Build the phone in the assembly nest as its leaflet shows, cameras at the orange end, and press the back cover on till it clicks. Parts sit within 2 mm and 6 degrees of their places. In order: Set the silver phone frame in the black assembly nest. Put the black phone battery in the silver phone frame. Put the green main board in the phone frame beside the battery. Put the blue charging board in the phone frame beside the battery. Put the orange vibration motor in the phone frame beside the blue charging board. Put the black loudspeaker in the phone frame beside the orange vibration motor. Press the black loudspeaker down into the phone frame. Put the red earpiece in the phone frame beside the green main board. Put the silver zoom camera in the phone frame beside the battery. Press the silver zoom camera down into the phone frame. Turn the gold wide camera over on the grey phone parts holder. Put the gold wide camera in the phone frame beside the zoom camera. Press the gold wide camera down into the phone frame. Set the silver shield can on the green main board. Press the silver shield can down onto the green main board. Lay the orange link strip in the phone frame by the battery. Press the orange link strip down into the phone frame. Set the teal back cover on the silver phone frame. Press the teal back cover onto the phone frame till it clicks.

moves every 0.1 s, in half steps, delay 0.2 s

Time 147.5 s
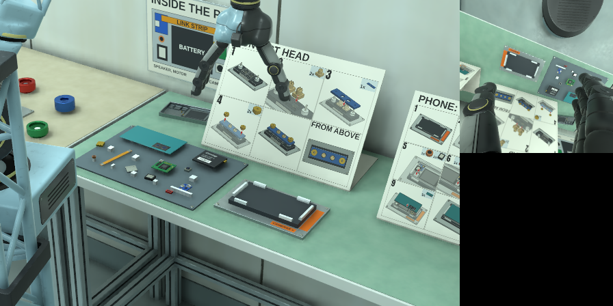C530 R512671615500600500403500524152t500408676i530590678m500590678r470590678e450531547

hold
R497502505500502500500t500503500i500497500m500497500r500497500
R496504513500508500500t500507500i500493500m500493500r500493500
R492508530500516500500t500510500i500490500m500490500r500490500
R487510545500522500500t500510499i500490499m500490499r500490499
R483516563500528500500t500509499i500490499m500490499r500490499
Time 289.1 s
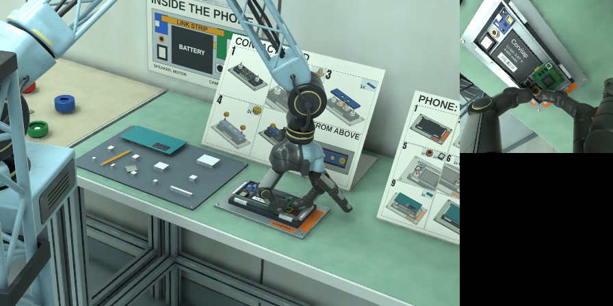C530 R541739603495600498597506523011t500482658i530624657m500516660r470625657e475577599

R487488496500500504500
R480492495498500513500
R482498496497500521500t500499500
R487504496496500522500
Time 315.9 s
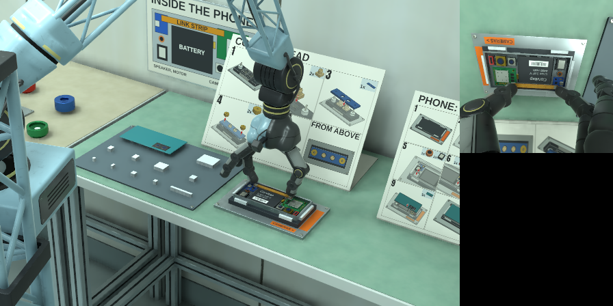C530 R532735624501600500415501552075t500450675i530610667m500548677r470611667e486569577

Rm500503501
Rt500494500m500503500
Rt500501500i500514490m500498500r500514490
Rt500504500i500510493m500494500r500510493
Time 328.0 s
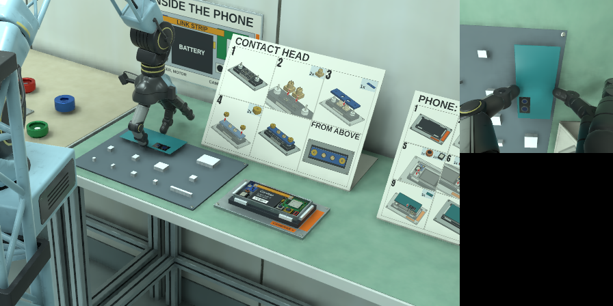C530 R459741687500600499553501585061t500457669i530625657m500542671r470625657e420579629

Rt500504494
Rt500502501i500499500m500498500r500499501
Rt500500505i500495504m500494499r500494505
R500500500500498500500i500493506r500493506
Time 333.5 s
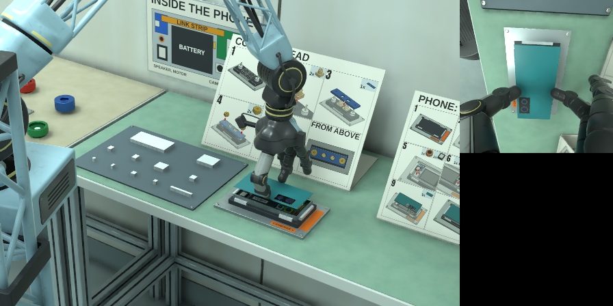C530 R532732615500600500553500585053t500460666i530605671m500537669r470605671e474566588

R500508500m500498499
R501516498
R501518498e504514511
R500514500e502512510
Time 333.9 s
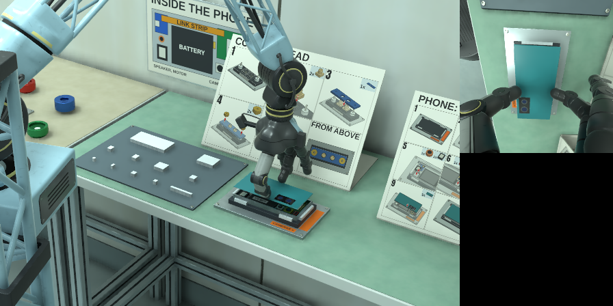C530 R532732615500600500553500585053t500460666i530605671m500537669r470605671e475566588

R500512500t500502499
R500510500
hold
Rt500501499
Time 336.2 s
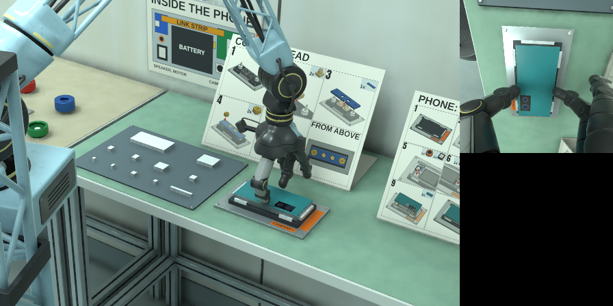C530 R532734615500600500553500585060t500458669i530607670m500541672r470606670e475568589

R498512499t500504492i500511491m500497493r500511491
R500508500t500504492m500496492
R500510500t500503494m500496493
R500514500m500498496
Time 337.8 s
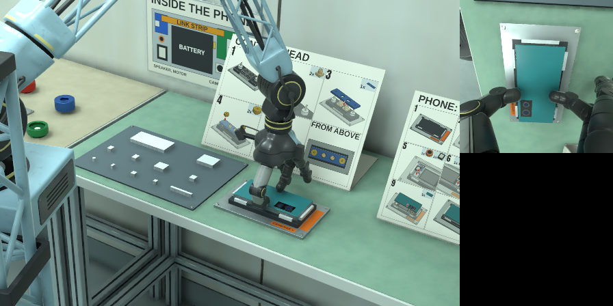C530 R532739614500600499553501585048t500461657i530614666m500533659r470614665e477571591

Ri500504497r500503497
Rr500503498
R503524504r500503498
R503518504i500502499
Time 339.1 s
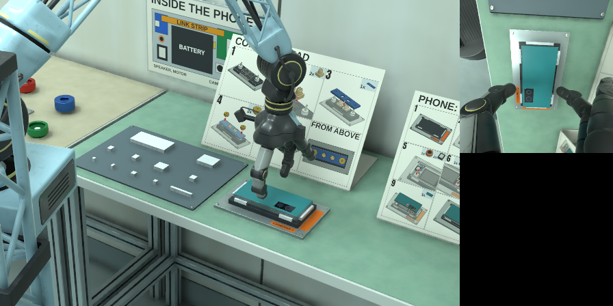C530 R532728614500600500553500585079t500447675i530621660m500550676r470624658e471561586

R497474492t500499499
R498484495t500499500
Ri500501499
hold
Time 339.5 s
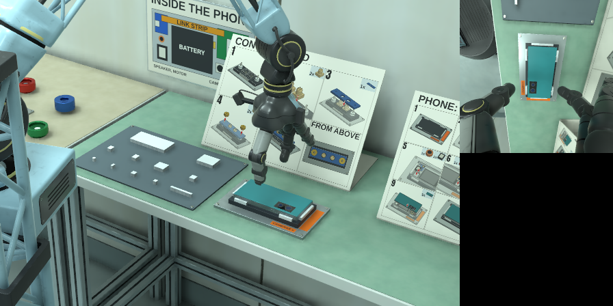C530 R530716612500600500553499585084t500446676i530623659m500553678r470623658e466554582

hold
hold
hold
hold
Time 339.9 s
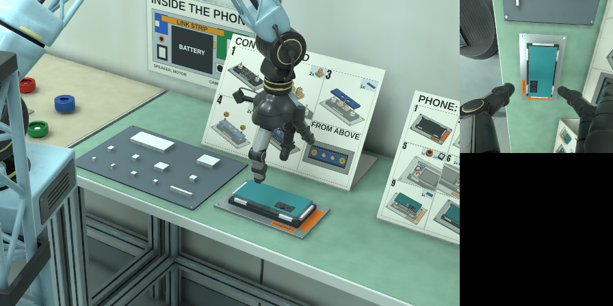C530 R530715611500600500553500585085t500444676i530625657m500553678r470623659e465554582

hold
hold
hold
hold
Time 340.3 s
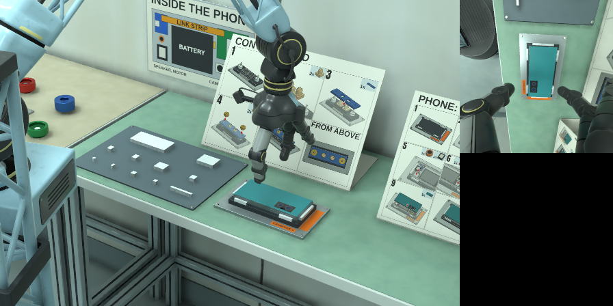C530 R530715611500600500553500585085t500444676i530625657m500553678r470623659e465554582

hold
hold
hold
hold
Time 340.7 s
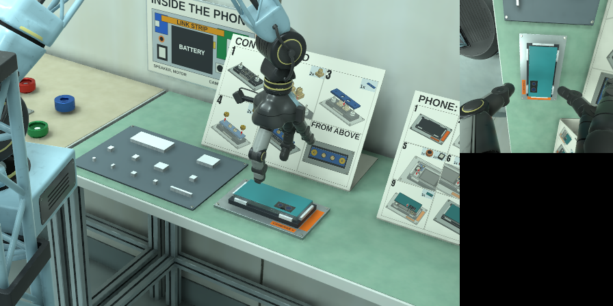C530 R530715611500600500553500585085t500444676i530625657m500553678r470623659e466554582

done
